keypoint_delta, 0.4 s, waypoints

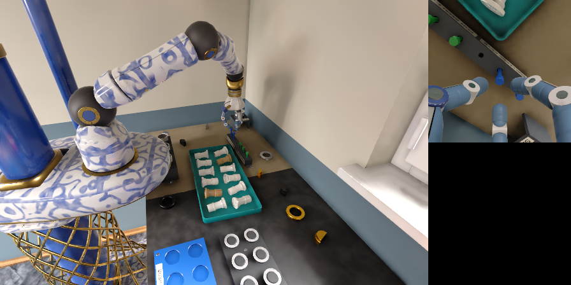R 82 468 901, 1 100 0, -46 0 89, 30, tips 0 -23 147, 20 12 146, -20 11 146. Base. Camera 1354, -1 53 85, 100 3 0

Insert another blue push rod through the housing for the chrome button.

R500533500500501502500500502t500500500i500500501m500500500 B500500500
